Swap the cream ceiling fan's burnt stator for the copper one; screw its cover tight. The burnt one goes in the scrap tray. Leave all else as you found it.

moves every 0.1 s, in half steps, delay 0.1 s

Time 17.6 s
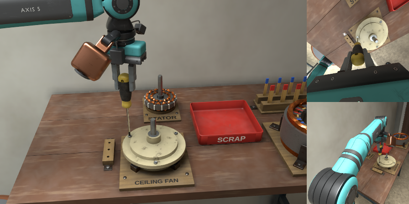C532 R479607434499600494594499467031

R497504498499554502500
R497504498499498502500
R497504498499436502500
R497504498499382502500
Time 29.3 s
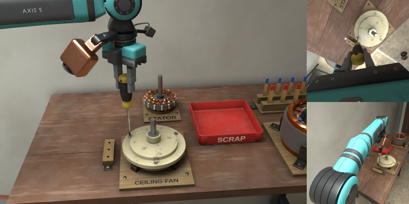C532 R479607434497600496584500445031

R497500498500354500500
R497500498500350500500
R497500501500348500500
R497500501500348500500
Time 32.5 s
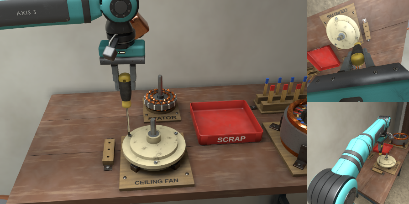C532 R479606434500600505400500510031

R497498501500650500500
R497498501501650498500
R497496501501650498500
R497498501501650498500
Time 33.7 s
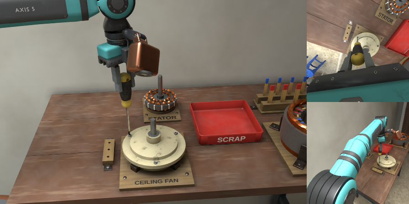C532 R479606434503600496583500556031

R498496499499650502500
R497500501499650502500
R496504500499648502500
R497506498500592500500
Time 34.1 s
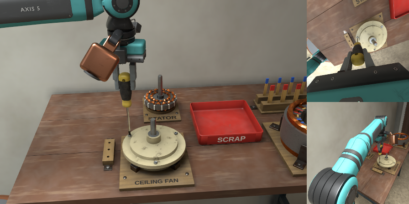C532 R479606434499600495597500478031

R497502498500506500500
R497500498500422500500
R498500499499374502500
R498500499500356500500
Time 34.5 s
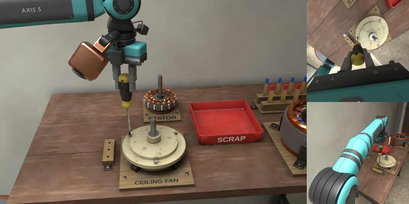C532 R479607434499600495596500472031

R498500499499352502500
R497500498500350500500
R496500500500350500500
R496500500502348501500
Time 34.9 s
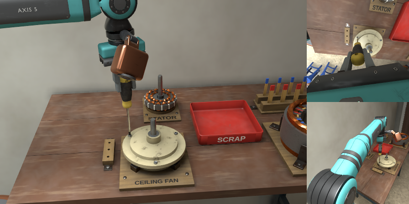C532 R479607434503600495587500550031

R496500500501348503500
R496500500501348503500
R496500500501350503500
R496500500501350503500
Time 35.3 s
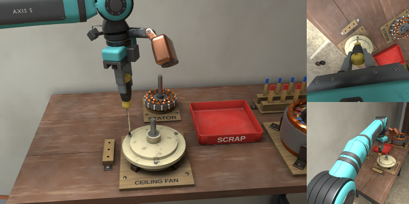C532 R479607434506600499523500597031

R496500500501350503500
R496500500501350503500
R496500500501348503500
R496500500499348502500
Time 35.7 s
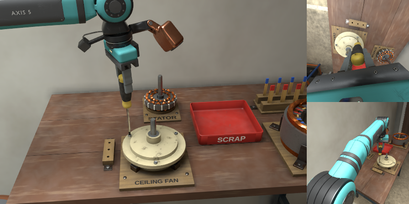C532 R479607434505600503445500584031

R495500497501348503500
R495500497499350502500
R495500497498350503500
R497500498498350503500
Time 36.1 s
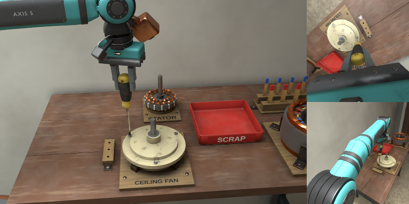C532 R479607434502600506401501517031

R497500498498350503500
R497500498498350503500
R497500498499348502500
R497500498499368502500
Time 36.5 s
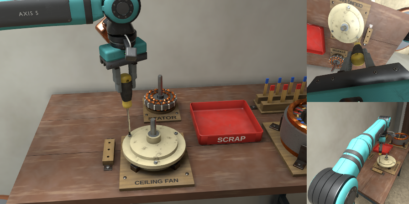C532 R479607434497600505420501440031

R497500498499412502500
hold
R497500498497484501500
hold
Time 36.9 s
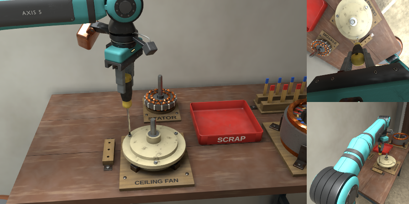C532 R479607434495600503456501410031

hold
hold
R497496498
R497492498499508502500
R497492498499546502500
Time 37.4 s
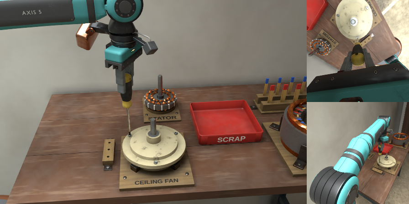C532 R479607434495600503458500409031

R497492498499590502500
R497494498497626501500
R497496498497642501500
R497496498500648500500
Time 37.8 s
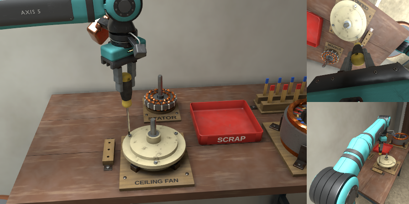C532 R479606434496600504422499438031

R497496498500650500500
R497498498500650500500
R497498501500650500500
R498498499498650499500
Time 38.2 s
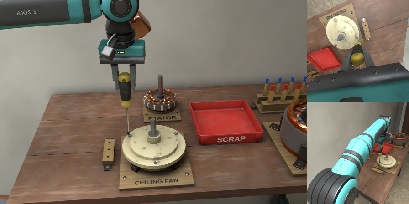C532 R479606434499600505401499514031

R498498499498650499500
R498498499498650499500
R498498499499650497500
R498498499498650499500
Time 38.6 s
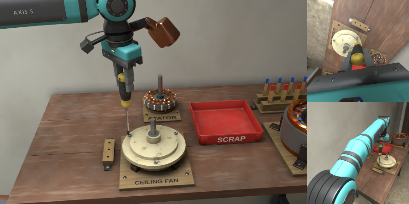C532 R479606434503600503442499582031

R498498499498650499500
R498498499498650499500
R497498501498650499500
R496498500498650499500
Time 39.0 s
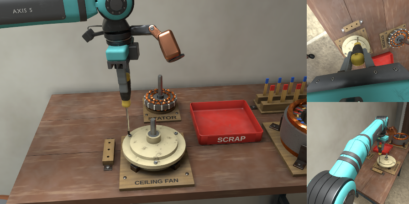C532 R479606434505600499520500598031

R496498500497650501500
R497496498497650501500
R497496498499650502500
R497496498500650500500
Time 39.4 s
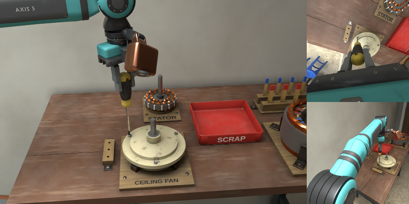C532 R479606434503600495585500552031

R498498499500650500500
R497500498500650500500
R498504499499644502500
R498504499499576502500
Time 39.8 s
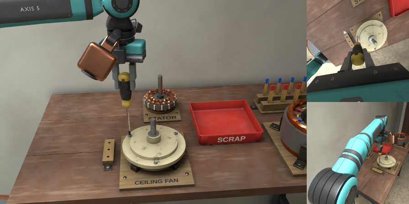C532 R479606434499600495597500474031

R498502499499488502500
R497502498500408500500
R497502498500368500500
R497502498500354500500
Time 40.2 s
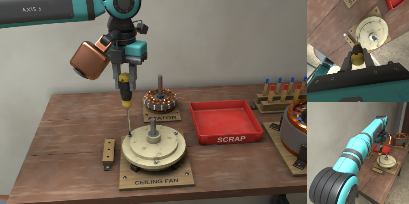C532 R479606434499600495597500475031

R497502501500350500500
R497502501499348502500
R496502500500346500500
R496502500501346503500
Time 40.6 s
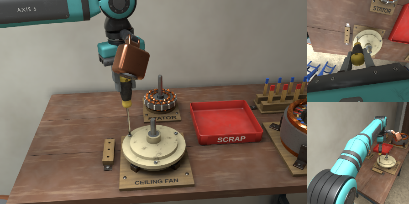C532 R479607434503600495585500552031

R496500500501348503500
R496500500501348503500
R496500500501348503500
R496500500501348503500
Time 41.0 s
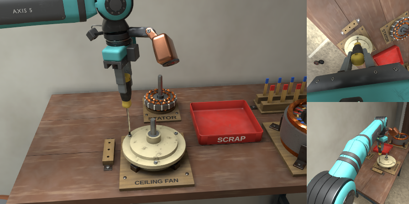C532 R479607434506600499520500598031

R496500500501348503500
R496500500501348503500
R496500500501346503500
R494500498501346503500
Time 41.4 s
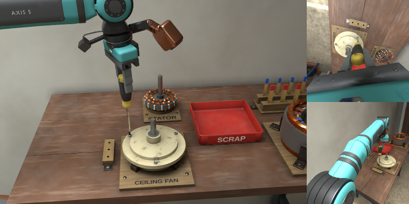C532 R479607434505600503443500582031

R495500497501346503500
R495500497498348503500
R497500498498348503500
R497500498498348503500
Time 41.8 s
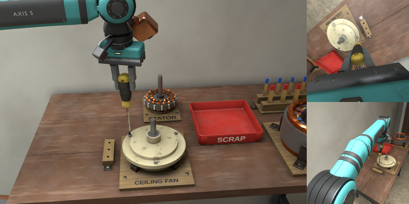C532 R479607434502600506401501514031

R497500498498348503500
R495500497499348502500
R495500497499348502500
R495498497499374502500
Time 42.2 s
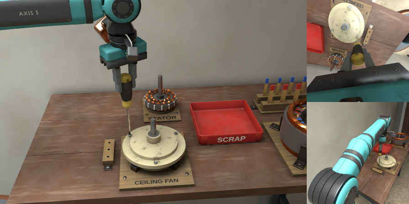C532 R479607434497600505422501438031

R497494498
R497492498496490502500
R497492498497558501500
R497492498497610501500
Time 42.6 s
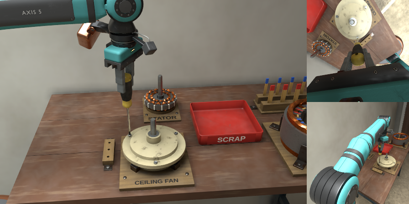C532 R479606434495600503451500413031

R497494498499636502500
R498496499500646500500
R498498499500648500500
R497498501501650498500
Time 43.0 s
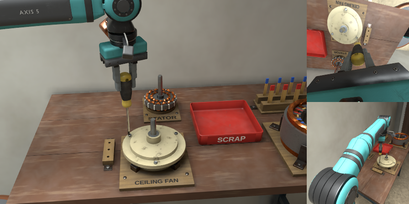C532 R479606434497600504406499466031

R497498501501650498500
R496498500501650498500
R496498500500650500500
R497498501500650500500
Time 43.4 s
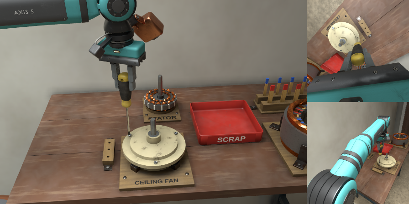C532 R479606434502600504411500545031

R497498501500650500500
R497498501500650500500
R497498501503650499500
R497498501503650499500
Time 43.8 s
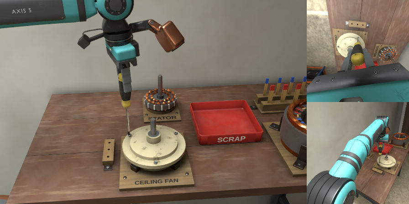C532 R479606434505600500472501596031

R497498501503650499500
R496498500500650500500
R497496498499650502500
R497496498497650501500
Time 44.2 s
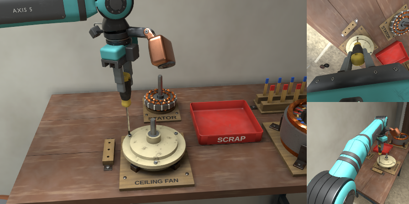C532 R479606434505600498550500586031

R498496499499650502500
R498498499497650501500
R497498501500650500500
R496500500500650500500
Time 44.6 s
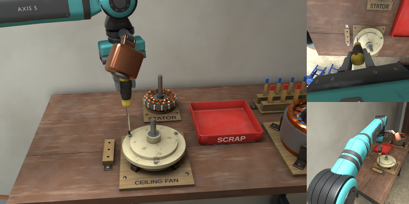C532 R479606434501600495597500522031

R496502500500650500500
R497504498500630500500
R498504499499586502500
hold
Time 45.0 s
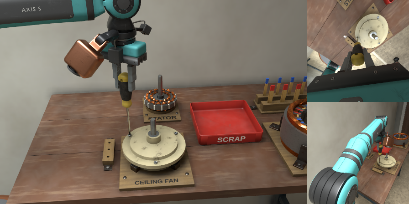C532 R479606434497600495585500448031

hold
R497500498500504500500
hold
hold
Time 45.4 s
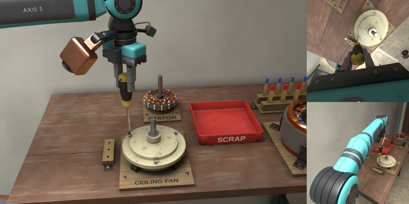C532 R479606434497600496578500438031

R498500499499454502500
R498500499499408502500
R498500499499368502500
R497500498500354500500
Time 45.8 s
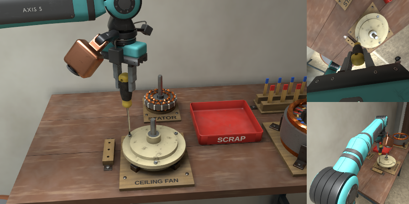C532 R479606434498600495592500460031

R497500498500350500500
R497500498502348501500
R497500501500348500500
R497500501502346501500
